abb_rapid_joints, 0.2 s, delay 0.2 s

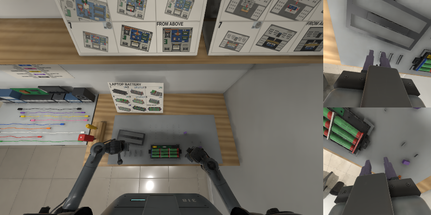R joints -35 18 -13 113 -25 -74 -2, 186 -206 66, 0 0 -100, 72 -69 0, 39. L joints -24 25 -5 108 -65 -67 79, 226 273 74, 0 0 -100, 1 -100 0, 22. Torso joints 639. Base. Head 0 69. Camera 216 0 947, 36 0 -93, 0 -100 0
T_ROB_R: MoveAbsJ [-34.7,18.1,-13.2,113.4,-24.5,-73.7,-1.5], vmax, fine, tool0;
T_ROB_R: g_MoveTo 38.9;
T_ROB_L: MoveAbsJ [-24.4,25.2,-4.6,108.1,-64.9,-67.0,78.8], vmax, fine, tool0;
T_ROB_L: g_MoveTo 21.9;
Set_torso [639.4];
Set_base [0.0,0.0,0.0];
Set_head [0.1,68.8];

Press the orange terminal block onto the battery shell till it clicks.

T_ROB_R: MoveAbsJ [-40.8,25.4,2.2,112.8,-47.4,-61.3,-13.4], vmax, fine, tool0;
T_ROB_L: MoveAbsJ [-24.4,25.2,-4.6,108.1,-64.9,-67.1,78.8], vmax, fine, tool0;
Set_base [0.0,-0.1,0.0];
Set_head [0.0,68.8];
